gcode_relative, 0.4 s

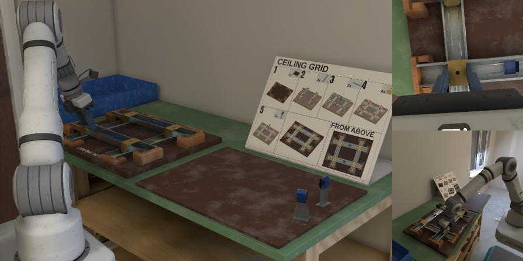R 422 504 909, 34 4 -94, 10 -99 -1, 34. Camera -336 -1066 1471, 57 75 -33, 79 -61 -3

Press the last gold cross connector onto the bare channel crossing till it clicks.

G91 G1 X-1.1 Y-0.1 Z13.0 A0.0 B0.0 C0.0 S0.0
